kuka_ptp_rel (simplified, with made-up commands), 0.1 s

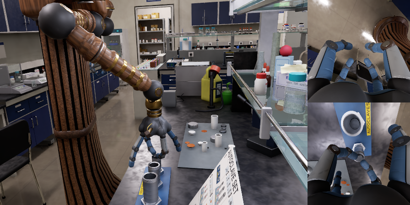R joints 97 94 -133 121 69 -52 -88, 349 -569 96, 0 0 -100, -46 89 0, 19, tips 0 -18 163, 115 0 177, 0 21 165, -115 0 177. L joints -8 -57 96 132 67 -115 108, -56 635 284, 0 0 -100, 90 -43 0, 60, tips 0 40 179, 39 0 178, 0 -39 178, -39 0 178. Torso joints 516. Base. Camera 307 -1538 606, 4 96 -27, 100 -6 -4

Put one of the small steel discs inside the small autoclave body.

R: PTP_REL {A1 -0.09, A2 -0.13, A3 -0.04, A4 -0.18, A5 -0.02, A6 0.02, A7 -0.03}
R: GRIP(3.8)
L: GRIP(59.4)
